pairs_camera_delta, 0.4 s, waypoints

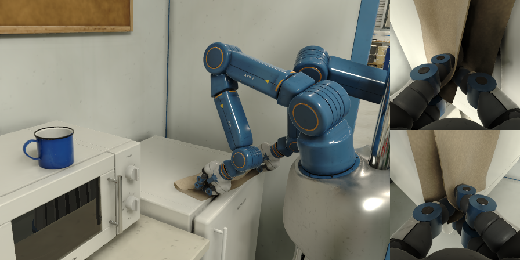R 236 137 1391, -56 48 68, -46 -86 22, 0, tips 0 -6 116, 17 8 119, -20 2 117. L 32 188 1188, -56 48 68, 47 86 -22, 0, tips 0 4 115, 18 -8 120, -18 -6 118. Camera 1426, 5 -95 -31

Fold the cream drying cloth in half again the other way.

R: position x=+13 y=+7 z=-13 rotation rx=+0.7 ry=+3.0 rz=+1.7 thumb thumb_x=+0 thumb_y=+15 thumb_z=-12 index index_x=-1 index_y=-15 index_z=-8 middle middle_x=+4 middle_y=-10 middle_z=-6 | L: position x=+1 y=+1 z=-1 rotation rx=+0.1 ry=+2.6 rz=+1.1 grip=+1 thumb thumb_x=+0 thumb_y=-14 thumb_z=-11 index index_x=-3 index_y=+13 index_z=-7 middle middle_x=+4 middle_y=+10 middle_z=-6
